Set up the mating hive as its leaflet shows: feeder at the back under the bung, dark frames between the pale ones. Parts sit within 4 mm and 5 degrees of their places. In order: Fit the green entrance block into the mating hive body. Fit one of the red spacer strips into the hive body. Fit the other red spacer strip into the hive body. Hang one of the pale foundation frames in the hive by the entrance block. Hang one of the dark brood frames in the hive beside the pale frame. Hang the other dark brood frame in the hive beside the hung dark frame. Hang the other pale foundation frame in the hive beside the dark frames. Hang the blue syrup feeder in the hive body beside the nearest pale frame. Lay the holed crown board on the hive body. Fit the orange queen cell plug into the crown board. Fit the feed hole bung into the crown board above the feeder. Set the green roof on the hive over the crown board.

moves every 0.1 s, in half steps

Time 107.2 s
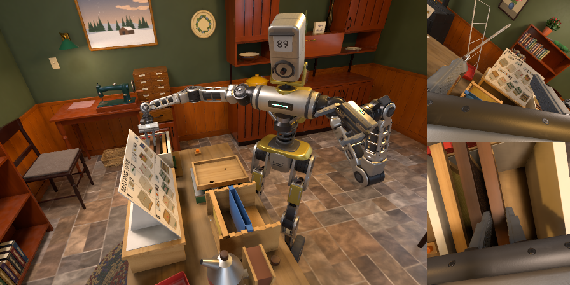C530 R404667533507592462402499478024e469608576 L584583406408507462463461584110e647650430

R500476500
R502450496
R514432478
R524428455502500503500
R533436434506502508500
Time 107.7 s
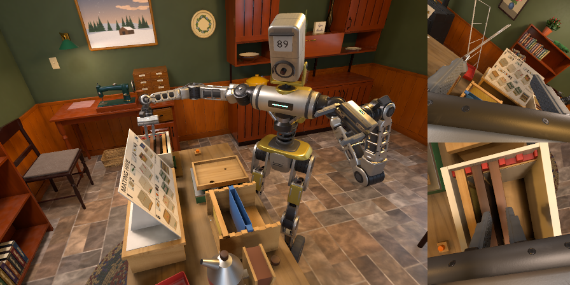C530 R408652527505593463402497479024e469605578 L584583406408507462463461584110e647650430

R538448420508504511500
R541456413508502514500
R542460412507502512500
R546464410502500506500
R546466407496500498500
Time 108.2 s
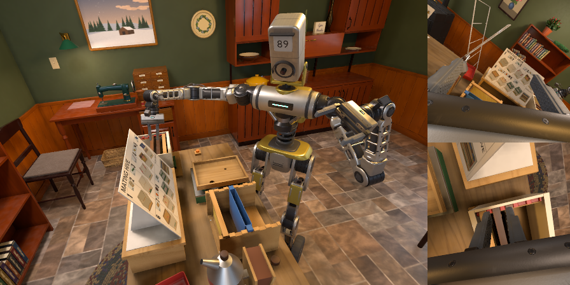C530 R419640503496595468403489480024e468605575 L584583406408507462463461584110e647650430

R550470406493498490500
R552472405491498484500
R552478405492498486500
R548488410495498489500
R537504431
